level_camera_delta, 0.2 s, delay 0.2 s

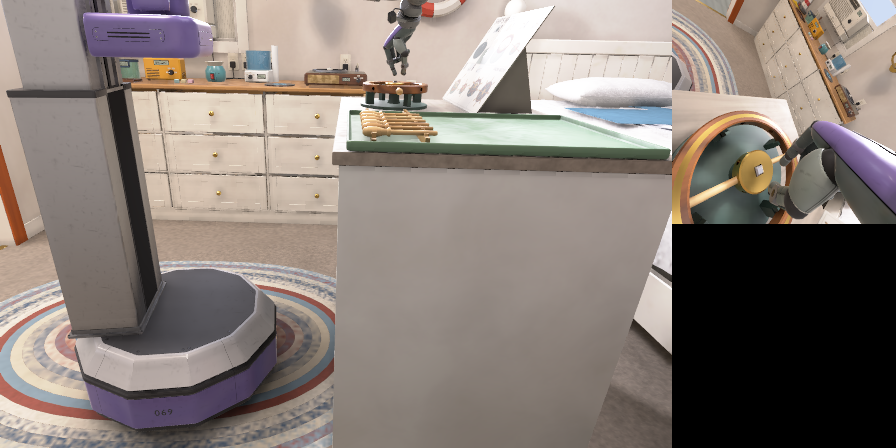R 191 58 1343, 25 97 2, -51 11 85, 9, tips 15 28 122, 15 68 122, 7 36 83, -8 30 75, -18 32 68. Base. Camera 1020, 1 39 92, 100 -2 0

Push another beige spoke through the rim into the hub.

R504500417503590498501t500500500i500500500m499501503r500501503l501501502 B500500500
